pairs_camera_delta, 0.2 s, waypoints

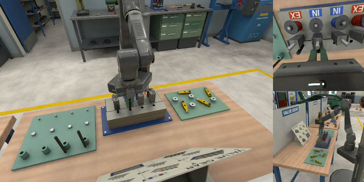R -31 61 639, 2 78 63, 97 -17 18, 10. Base. Camera 561, -1 -78 -63

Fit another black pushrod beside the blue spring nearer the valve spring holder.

position x=+0 y=+0 z=-1 rotation rx=+0.0 ry=-0.1 rz=-0.3 grip=+9 | base forward=+0 left=+0 turn_left=+0.0
